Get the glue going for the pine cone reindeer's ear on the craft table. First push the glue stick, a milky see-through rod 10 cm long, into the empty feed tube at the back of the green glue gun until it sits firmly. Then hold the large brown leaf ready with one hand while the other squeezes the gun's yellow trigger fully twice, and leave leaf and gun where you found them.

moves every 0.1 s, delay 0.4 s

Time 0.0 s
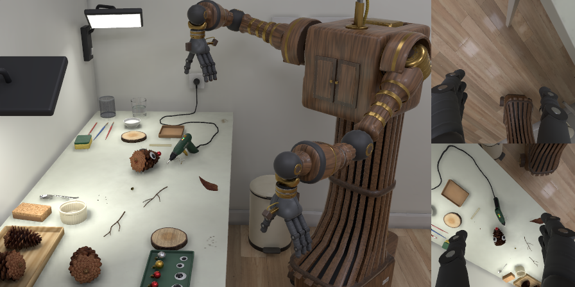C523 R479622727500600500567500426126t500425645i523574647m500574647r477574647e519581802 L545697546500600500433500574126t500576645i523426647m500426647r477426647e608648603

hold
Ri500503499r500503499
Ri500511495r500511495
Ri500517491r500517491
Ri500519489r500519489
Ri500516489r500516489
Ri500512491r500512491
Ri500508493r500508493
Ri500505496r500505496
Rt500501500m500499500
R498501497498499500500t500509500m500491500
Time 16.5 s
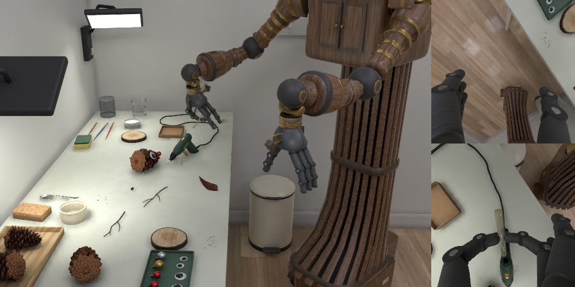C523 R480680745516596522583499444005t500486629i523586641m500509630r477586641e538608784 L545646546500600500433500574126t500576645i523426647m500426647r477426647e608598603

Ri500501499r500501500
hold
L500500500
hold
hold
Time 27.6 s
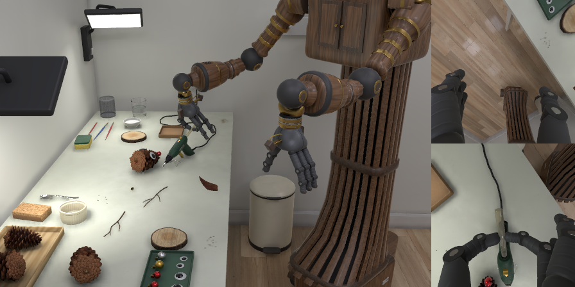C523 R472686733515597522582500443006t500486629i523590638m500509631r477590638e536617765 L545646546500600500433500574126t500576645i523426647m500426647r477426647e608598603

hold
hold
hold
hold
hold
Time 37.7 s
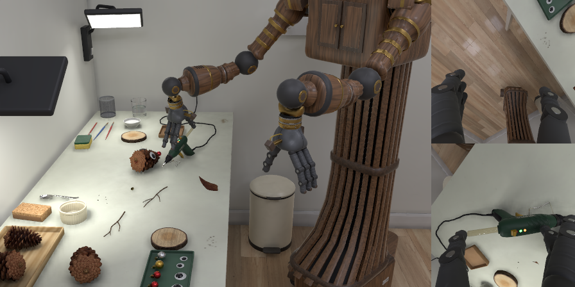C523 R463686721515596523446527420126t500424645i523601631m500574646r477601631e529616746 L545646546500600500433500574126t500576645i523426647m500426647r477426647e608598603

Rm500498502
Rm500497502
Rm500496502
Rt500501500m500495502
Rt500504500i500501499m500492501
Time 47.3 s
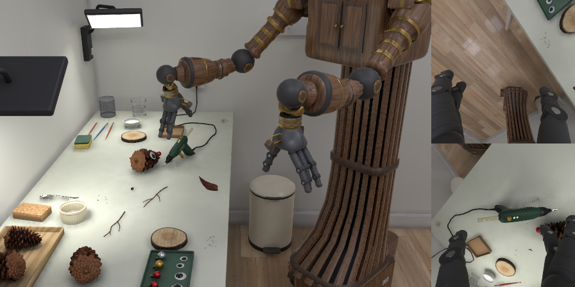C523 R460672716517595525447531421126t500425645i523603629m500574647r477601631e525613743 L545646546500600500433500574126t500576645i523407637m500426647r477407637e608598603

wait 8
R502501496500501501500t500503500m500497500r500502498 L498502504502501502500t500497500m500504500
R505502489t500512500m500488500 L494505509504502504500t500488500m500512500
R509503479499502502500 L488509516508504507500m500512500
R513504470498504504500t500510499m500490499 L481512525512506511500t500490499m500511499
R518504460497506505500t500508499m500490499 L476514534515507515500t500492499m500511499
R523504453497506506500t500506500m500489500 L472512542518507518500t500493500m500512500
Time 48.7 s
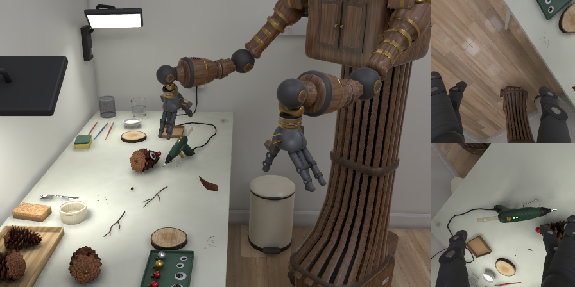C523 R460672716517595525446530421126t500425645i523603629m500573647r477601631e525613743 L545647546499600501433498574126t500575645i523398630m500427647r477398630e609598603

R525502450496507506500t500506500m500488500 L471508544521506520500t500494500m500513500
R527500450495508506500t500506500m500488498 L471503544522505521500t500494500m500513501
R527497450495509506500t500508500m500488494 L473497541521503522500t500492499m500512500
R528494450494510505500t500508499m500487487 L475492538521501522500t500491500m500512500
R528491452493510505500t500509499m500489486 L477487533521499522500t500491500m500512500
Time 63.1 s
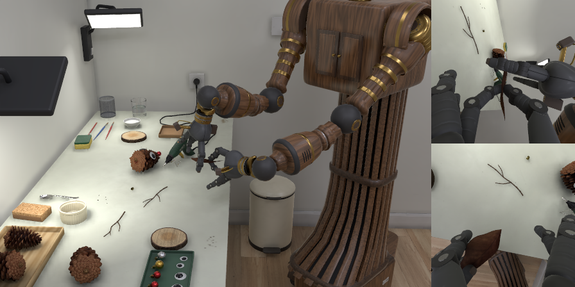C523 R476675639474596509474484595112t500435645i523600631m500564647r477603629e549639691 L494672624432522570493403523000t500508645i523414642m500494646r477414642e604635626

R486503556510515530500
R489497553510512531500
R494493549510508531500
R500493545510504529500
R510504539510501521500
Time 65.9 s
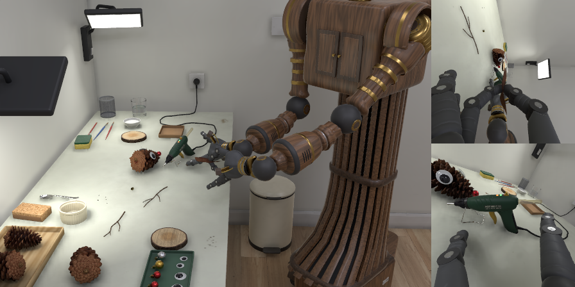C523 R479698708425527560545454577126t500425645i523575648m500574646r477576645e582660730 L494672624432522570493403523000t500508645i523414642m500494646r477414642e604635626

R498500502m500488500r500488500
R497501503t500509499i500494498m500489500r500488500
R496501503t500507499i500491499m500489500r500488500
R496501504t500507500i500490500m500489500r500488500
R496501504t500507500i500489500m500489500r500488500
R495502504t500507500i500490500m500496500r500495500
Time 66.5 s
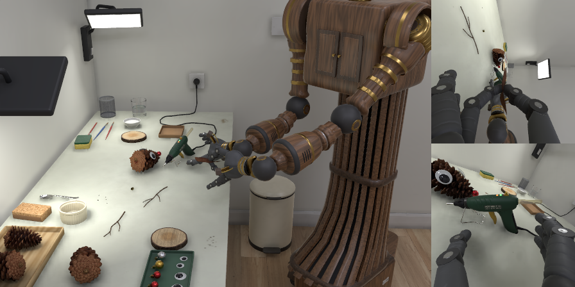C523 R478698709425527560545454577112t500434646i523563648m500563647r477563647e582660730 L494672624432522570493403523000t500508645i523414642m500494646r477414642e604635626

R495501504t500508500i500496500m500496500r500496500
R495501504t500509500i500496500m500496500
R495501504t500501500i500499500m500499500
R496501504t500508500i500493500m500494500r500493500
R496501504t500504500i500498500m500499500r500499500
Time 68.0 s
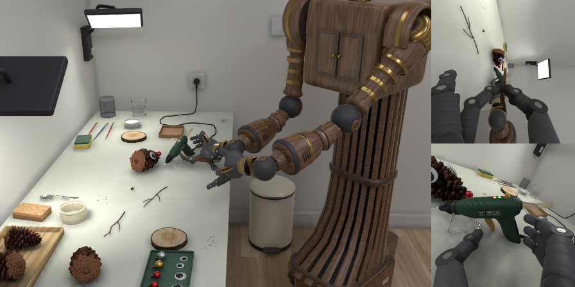C523 R471701715425527560545454577072t500454645i523544647m500544647r477544647e575660735 L494672624432522570493403523000t500508645i523414642m500494646r477414642e604635626

R491503507
R493502505
R496501503
hold
hold
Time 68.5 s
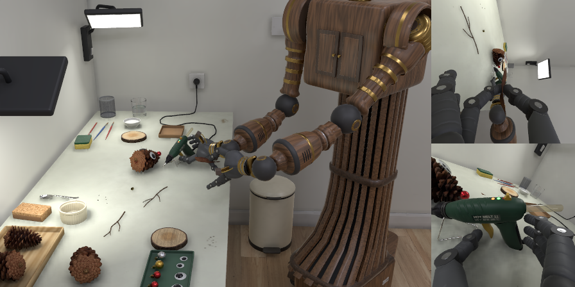C523 R466703719425527560545454577074t500453645i523545647m500545647r477545647e571659737 L494672624432522570493403523000t500508644i523414642m500494647r477414642e604635626

hold
R500499501500499500500r500501500
hold
R500500501500499500500
R499500501500499500500
R499500501500499500500
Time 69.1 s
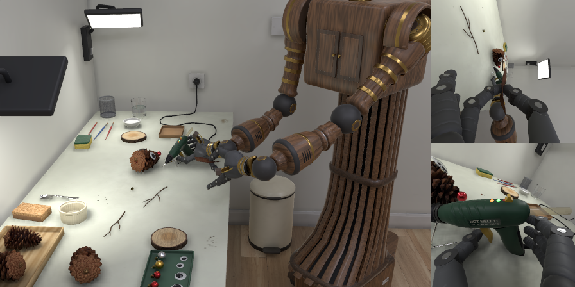C523 R464703720425527560545454577074t500453645i523545647m500545647r477545647e570659738 L494672624432522570493403523000t500508644i523414642m500494647r477414642e604635626

hold
hold
hold
Rt500508500i500492500m500492500r500492500
Rt500512500i500488500m500488500r500488500
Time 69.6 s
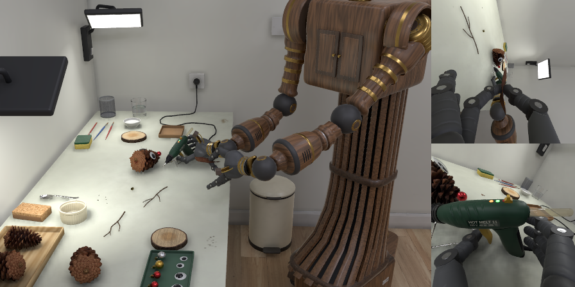C523 R464703721424527559543454578074t500453645i523545647m500545647r477545647e570659739 L494672624432522570493403523000t500508644i523414642m500494647r477414642e604635626

Rt500512500i500488500m500488500r500488500
Rt500503500i500488500m500488500r500501500
Rt500505499i500499499m500499499r500497499
Rt500515498i500497499m500495499r500491499
Rt500525494i500494498m500490498r500485498
Rt500527493i500491498m500488498r500484498
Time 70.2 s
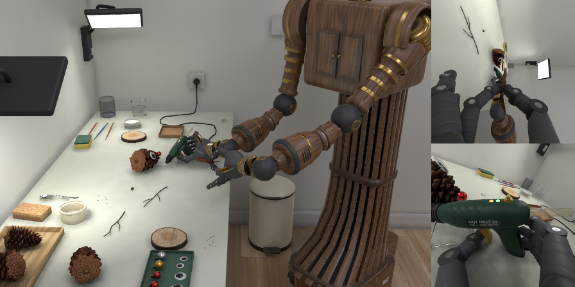C523 R464704721424527559543454578057t500460645i523534647m500535647r477539647e570659739 L494672624432522570493403523000t500508644i523414642m500494647r477414642e604635626

Rt500527493i500489498m500483497r500480497
Ri500488497m500482496r500478496
Ri500488497m500481496r500478496
R500500499
hold
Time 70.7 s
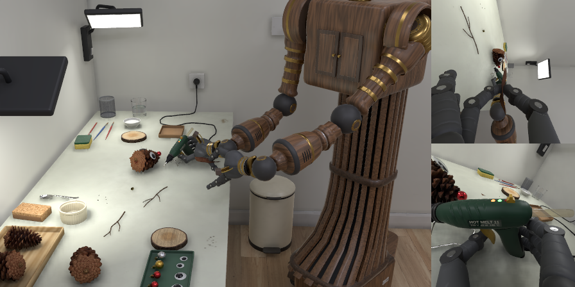C523 R464704721424527559543454577051t500466644i523529646m500535647r477539647e570659739 L494672624432522570493403523000t500508644i523414642m500494647r477414642e604635626

R501501501
R502501503
R504501506
R506502509
R506502511
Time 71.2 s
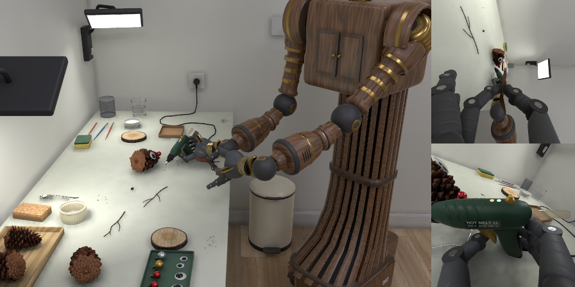C523 R464703721424527559543453577043t500470644i523525645m500531646r477535646e570659739 L494672624432522570493403523000t500508644i523414642m500494647r477414642e604635626

R506502511
R506502510
R505502509
R503502507
hold
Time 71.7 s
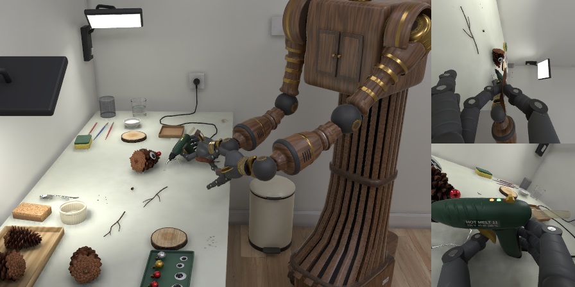C523 R466703724424527559543453577042t500470644i523525645m500530646r477534646e572659742 L494672624432522570493403523000t500508644i523414642m500494647r477414642e604635626

hold
hold
hold
Rt500511498i500496500m500493499r500491499
Rt500499500i500499500m500499500r500499500
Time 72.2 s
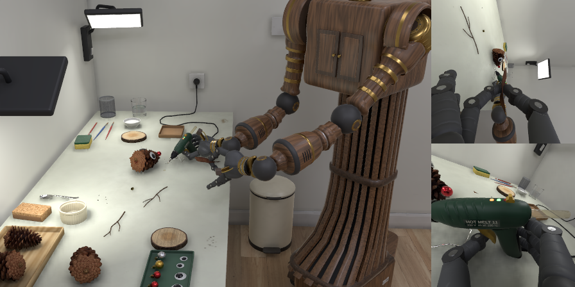C523 R468703727424527559543453577042t500470644i523525645m500530646r477534646e574660745 L494672624432522570493403523000t500508644i523414642m500494647r477414642e604635626

Rt500499500i500501500m500501500r500501500
Rt500500499i500502500m500502500r500502500
Rt500502499i500503499m500502500r500502500
Rt500498500i500509500m500505500r500504500
Rt500497500i500512500m500505500r500504500
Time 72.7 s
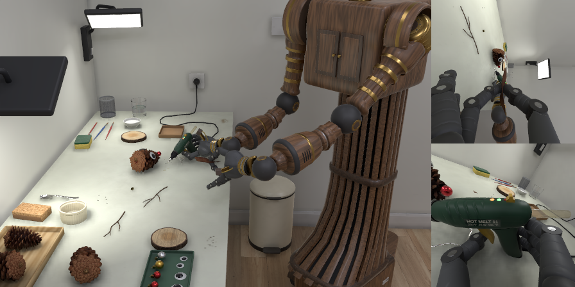C523 R468703727424527559543453577050t500465645i523526646m500532646r477536647e574660745 L494672624432522570493403523000t500508644i523414642m500494647r477414642e604635626

Rt500497500i500509501r500504500
Rt500498500i500504501m500501500r500501500
Rr500497500
Rr500496500
hold
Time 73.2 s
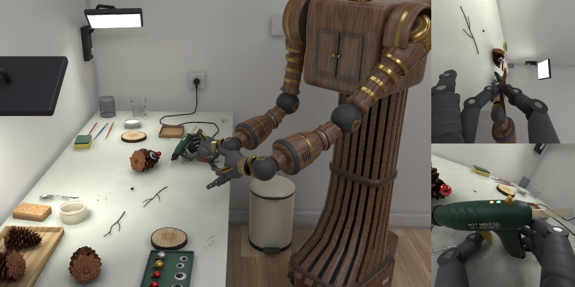C523 R468704727424528559543454578061t500460645i523537646m500539646r477542647e574660745 L494672624432522570493403523000t500508644i523414642m500494647r477414642e604635626

Rt500501500
Rr500498500
hold
R501499500t500497500i500503500m500503500r500502500
R502499499
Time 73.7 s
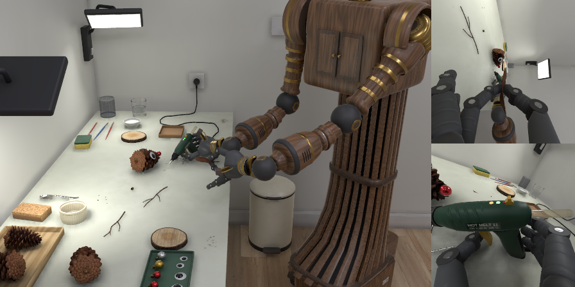C523 R468704727424527559543454578063t500459645i523539647m500539646r477541647e574659745 L494672624432522570493403523000t500508644i523414642m500494647r477414642e604635626

R503500499500499500500i500503500
R503500499
R503500499
hold
hold
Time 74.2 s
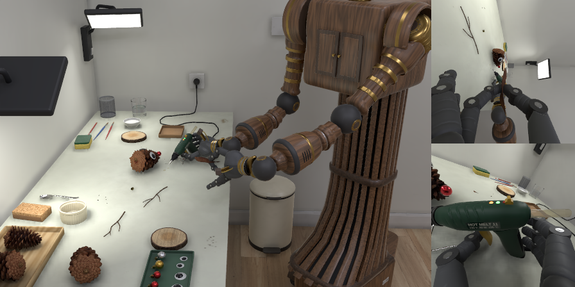C523 R468703727424528558543454578066t500457645i523541647m500541646r477542647e574660745 L494672624432522570493403523000t500508644i523414642m500494647r477414642e604635626

hold
Rt500509500i500492500m500492500r500492500
Rt500512500i500488500m500488500r500488500
Rt500512500i500488500m500488500r500493500
Rt500501500i500497500m500498500r500499500
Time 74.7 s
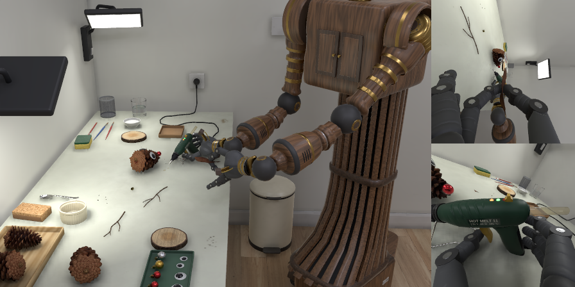C523 R469704726423528558543454578068t500456645i523542647m500542646r477542647e575660746 L494672624432522570493403523000t500508644i523414642m500494647r477414642e604635626

Rt500510498i500499499m500497499r500494499
Rt500521495i500495498m500492498r500488498
Rt500528493i500490498m500487498r500484498
Ri500491498
R500499500t500525493i500488498m500483497r500480497
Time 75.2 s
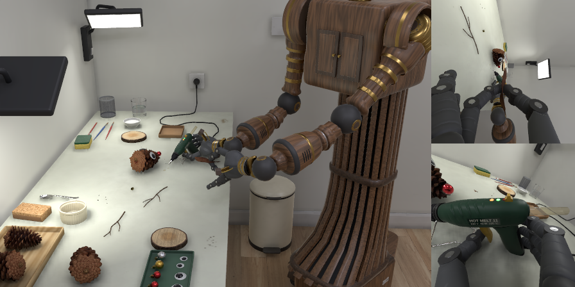C523 R469704726423527558543454578058t500460645i523532647m500536647r477540647e575660745 L494672624432522570493403523000t500508644i523414642m500494647r477414642e604635626

Rt500523493i500487497m500482496r500479496
Ri500487497
Rt500521494m500484497r500482497
hold
Rt500511498i500495499m500492499r500491499
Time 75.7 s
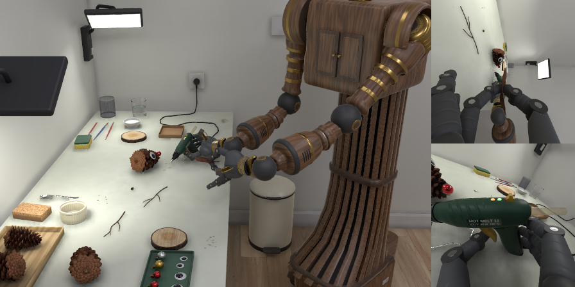C523 R469703727423527558542453578047t500469644i523529646m500534646r477538647e575660745 L494672624432522570493403523000t500508644i523414642m500494647r477414642e604635626

Rt500500499i500500501m500500499r500501500
Rt500499500i500502500m500502500r500502500
Rt500500499i500502500m500502500r500502500
Rt500502500i500502499m500501500r500501500
Rt500496500i500509500m500505500r500505500
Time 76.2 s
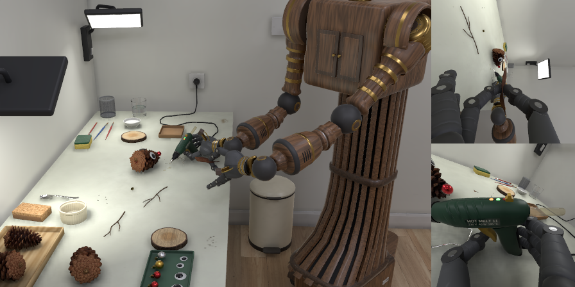C523 R469703727423527558542453577047t500468644i523528646m500532646r477536647e575660745 L494672624432522570493403523000t500508644i523414642m500494647r477414642e604635626

Rt500490500i500515500m500511500r500511500
Rt500489500
Ri500507500m500505500r500504500
Rt500497500i500502500r500497500
hold
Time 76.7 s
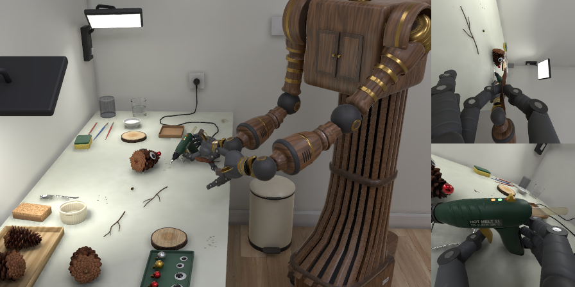C523 R469704726423528558542454578058t500461644i523534646m500538646r477542647e575660745 L494672624432522570493403523000t500508644i523414642m500494647r477414642e604635626

Rt500501500
hold
hold
R505498497
R510496493
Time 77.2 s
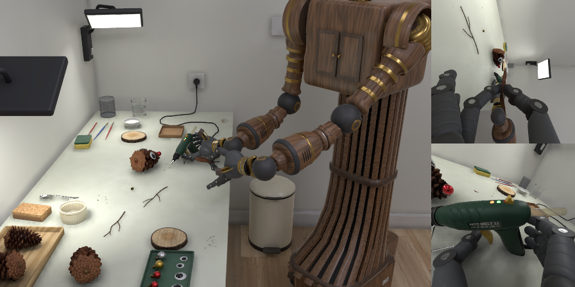C523 R469703726423527558543454578076t500452644i523546646m500546647r477547647e575660746 L494672624432522570493403523000t500508644i523414642m500494647r477414642e604635626

R514495490
R517494488
R520491485
R523488483
R520489485
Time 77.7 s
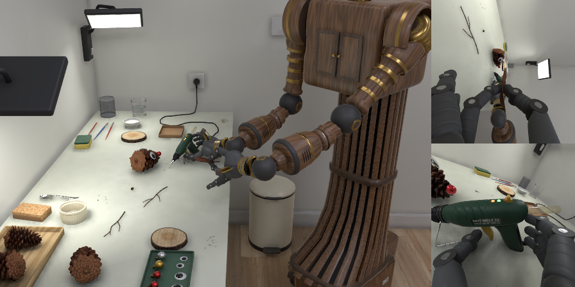C523 R472702724423528558543454578076t500453644i523546646m500546647r477546647e577660745 L494672624432522570493403523000t500508644i523414642m500494647r477414642e604635626

R515493489
R507496494
Lt500496498
hold
hold
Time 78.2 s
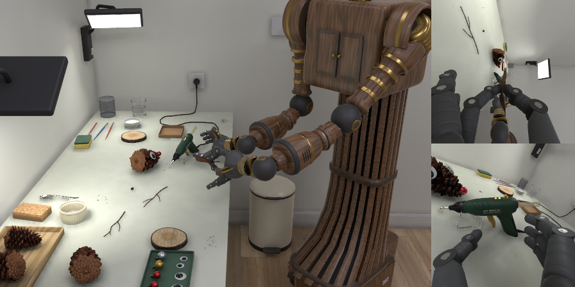C523 R482698717423528558542454578076t500453644i523546646m500546647r477546647e587660740 L494672624432522570493403523000t500508644i523414642m500494647r477414642e604635626

hold
Rt500496502i500507501m500504501r500508500
Rt500489503i500525499m500513502r500522499
Rt500477502i500540493m500522501r500544490
Rt500478500i500541487m500522499r500542487
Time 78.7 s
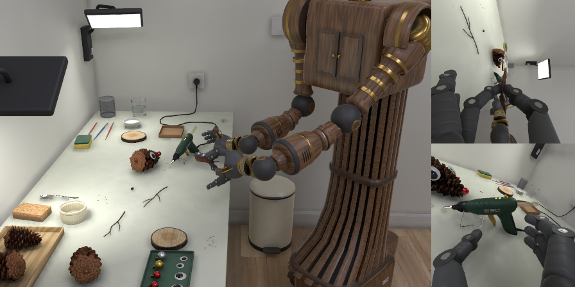C523 R483697716423528558543454578076t500453644i523546646m500546647r477546647e589660738 L494672624432522570493403523000t500508644i523414642m500494647r477414642e604635626

Rt500482497i500529487m500515498r500530486
Rt500491498i500516490r500516489
Rt500495498i500509493r500509493
Ri500506495r500505496
Rt500503500m500496500
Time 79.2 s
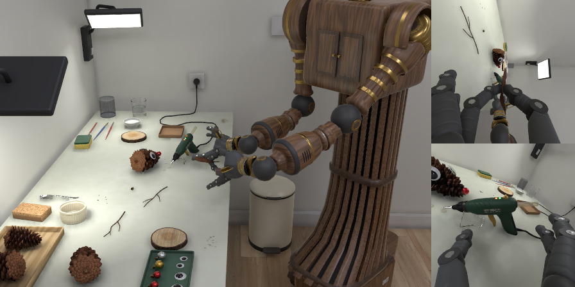C523 R483697716423527558543454578121t500431647i523589639m500570648r477591638e589660738 L494672624432522570493403523000t500508644i523414642m500494647r477414642e604635626

R497497496497500501500t500512500m500488500 L498499498500499500500
R492493489495501501500t500512500 L497499496501498501500
R484486479491503501500t500510499m500489499 L495499493501496502500
R478480470486504501500t500507499m500489499 L493500491502494502500
R472473462482504502500t500506500m500489500 L491500490502493501500
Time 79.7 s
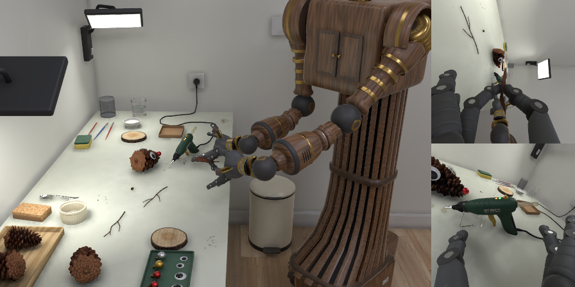C523 R483697716423528558543455578126t500427645i523602629m500571647r477603629e589660738 L494672624432522570493403523000t500508644i523414642m500494647r477414642e604635626

R470469457480504501500t500506500m500488500 L491500489502493501500
R471468452479504499500t500507500m500487496 L492500489501493502500
R473469449479503497500t500508500m500488492 L493499489501493502500
R476473446479502495500t500508500m500487486 L493500488502493501500
R479477444480501492500t500509499m500495493 L493500488502493501500
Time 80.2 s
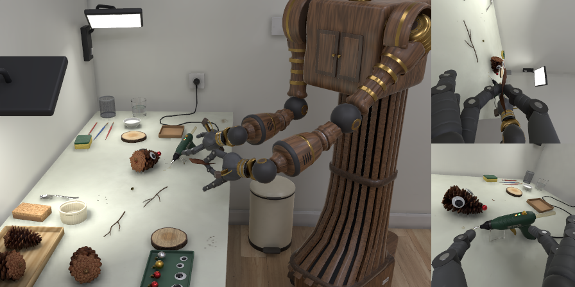C523 R472687700426539554549476584093t500441645i523602629m500552646r477603629e580660728 L490671619425518563494402520000t500508644i523414642m500494647r477414642e604634625

R484481441481500489500t500509496m500496494 L494501488501493501500
R490483439482498487500t500510492m500499497 L495502488501493501500
R496484439484497485500t500509489 L495501487502493500500
R501484439485496482500t500507491 L495501487502493500500
R507483440487496480500 L496501487501493500500
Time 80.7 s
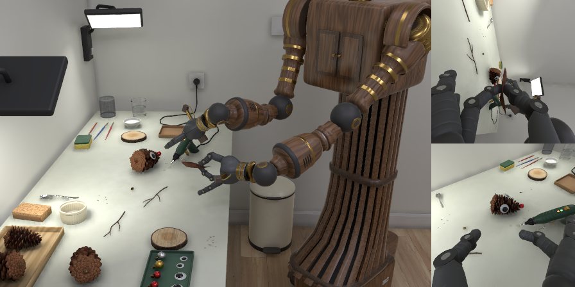C523 R460674674432561540552502585066t500450645i523602629m500534635r477603629e561652708 L486671613417514555494402517000t500508644i523414642m500494647r477414642e603632623

R513481441488495480500t500502496 L496502488501493500500
R518477444489494480500t500501499m500499499 L497502491501495500500
R522472448490494479500t500501502i500498502m500494498r500498501 L498501495500497500500
R524469453491493480500t500500499i500501500m500501500r500499500 L500500498
R524472459492493482500t500501498m500502501r500501499
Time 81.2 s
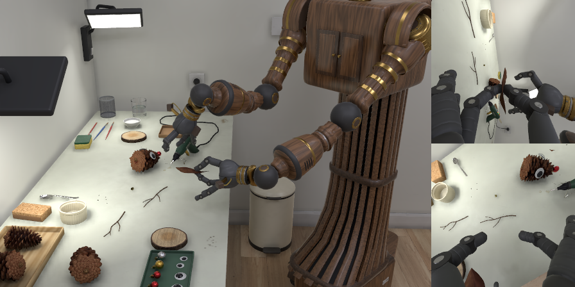C523 R459665636457589514551511586051t500464633i523602629m500533632r477603629e544635690 L483672605410513543492401513000t500508644i523414642m500494647r477414642e603631621

R518496472494495486500m500503501
R511520484496498492500t500500499
R505527494498499496500
R501519498
R499509500
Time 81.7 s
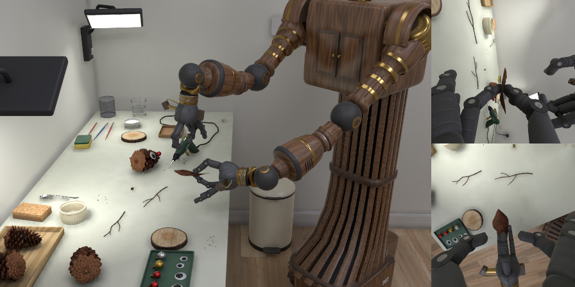C523 R472651610490599495544508590049t500466631i523602629m500532632r477602629e533613676 L482673603409513539492401512000t500508644i523414642m500494647r477414642e602631621

R500503501
hold
hold
hold
R499507500
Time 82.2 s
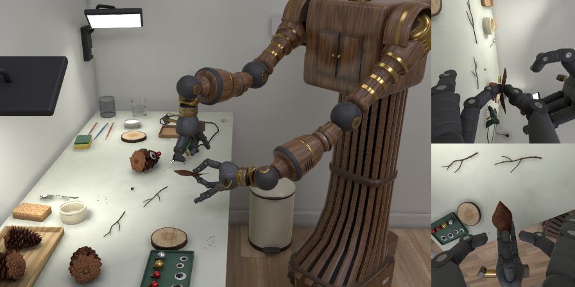C523 R474661607496600493543508590049t500466630i523602630m500533632r477603629e532610676 L482673603409513539492401512000t500508644i523414642m500494647r477414642e603631621

R498514500500499501500
R498519500500498501500
R497521500
R497519500500499500500 L500500500
R498515499
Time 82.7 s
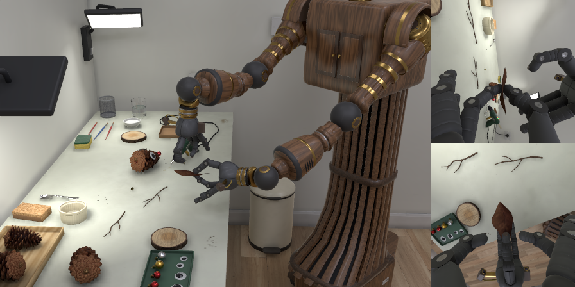C523 R474663607496600493543508590049t500466630i523602630m500533632r477603629e532610676 L482673603409513539492401512000t500508644i523414642m500494647r477414642e603631621

R500512499
R501509500
hold
hold
R500500500
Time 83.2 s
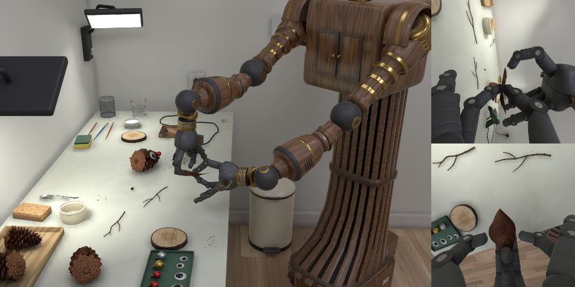C523 R472673607496600493540508591049t500466630i523602630m500533632r477603629e531608676 L482673603409513539492401512000t500508644i523414642m500494647r477414642e602631621

R500500500
hold
hold
hold
Rt500505499i500501499m500495499
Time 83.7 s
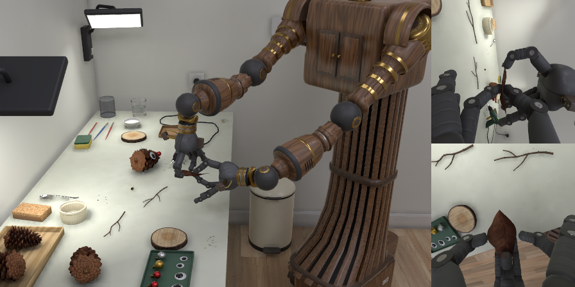C523 R473675607495600493541508591049t500466630i523602630m500533632r477603629e531608676 L482673603409513539492401512000t500508644i523414642m500494647r477414642e602631621

hold
hold
Rm500495499
Rt500507500m500495500
Rt500504500m500495500
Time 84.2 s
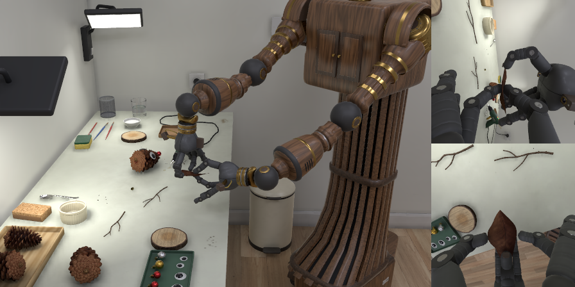C523 R472675607495600493541508591045t500467630i523602630m500531631r477603629e531608676 L482673603409513539492401512000t500508644i523414642m500494647r477414642e602631621

Rt500503499i500501499m500497499r500499501
Rt500504498i500498502m500494497r500494505
Ri500495504
Ri500494505r500494505
Ri500494505m500494498r500494505
